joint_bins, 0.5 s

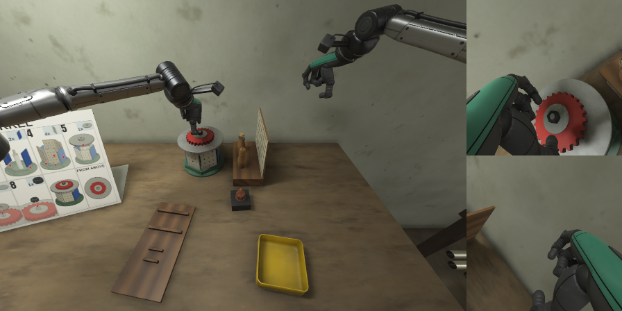R joints 112 42 -99 66 92 -59 3, 679 -261 278, 8 -8 -99, 94 34 5, 32, tips 16 14 108, 16 80 109, 6 43 74, -10 40 66, -21 39 59. L joints 102 33 -99 80 67 -62 55, 647 122 170, 0 0 -100, -100 0 0, 33, tips 16 -14 112, 15 -80 113, 6 -44 74, -10 -40 66, -21 -39 60. Torso joints 283. Base. Head 0 36. Camera 125 0 496, 76 0 -65, 0 -100 0

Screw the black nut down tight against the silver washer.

127 128 128 128 128 129 128 85 128 128 128 128 128 128 128 128 128 128 128 128 128 128 128 128 115 124 120 116 108 173 59 128 124 127 129 134 128 128 128 128 128 128 128 128 128 127 129 128 128 128 128 128
